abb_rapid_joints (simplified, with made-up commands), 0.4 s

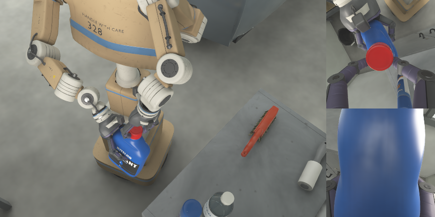R joints 64 -15 -65 63 -43 -27 140, 437 238 208, 29 75 -59, 96 -23 18, 59, tips 0 -43 146, 0 32 146. L joints 148 -15 145 99 61 40 162, 420 261 343, 9 -20 -98, -73 65 -20, 36, tips 0 25 145, 0 -27 146. Torso joints 740. Camera 752 446 1137, -48 -16 -86, -38 92 5
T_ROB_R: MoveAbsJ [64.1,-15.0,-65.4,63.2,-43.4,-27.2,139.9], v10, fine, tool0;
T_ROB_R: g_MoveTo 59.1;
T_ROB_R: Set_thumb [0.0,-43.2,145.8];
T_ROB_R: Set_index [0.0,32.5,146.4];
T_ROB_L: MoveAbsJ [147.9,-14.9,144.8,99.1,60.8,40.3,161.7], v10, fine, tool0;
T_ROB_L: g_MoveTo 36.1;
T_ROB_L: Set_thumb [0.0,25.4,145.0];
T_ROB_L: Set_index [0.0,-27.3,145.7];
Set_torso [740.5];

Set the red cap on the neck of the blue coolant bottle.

T_ROB_R: MoveAbsJ [65.0,-15.4,-64.7,63.0,-44.7,-27.6,140.8], v30, fine, tool0;
T_ROB_R: g_MoveTo 43.7;
T_ROB_R: Set_thumb [0.0,-11.0,138.7];
T_ROB_R: Set_index [0.0,-12.4,126.4];
T_ROB_L: MoveAbsJ [148.4,-14.7,144.8,98.9,61.0,40.9,162.0], v10, fine, tool0;
T_ROB_L: g_MoveTo 22.5;
T_ROB_L: Set_thumb [0.0,22.9,144.0];
T_ROB_L: Set_index [0.0,-23.3,144.8];
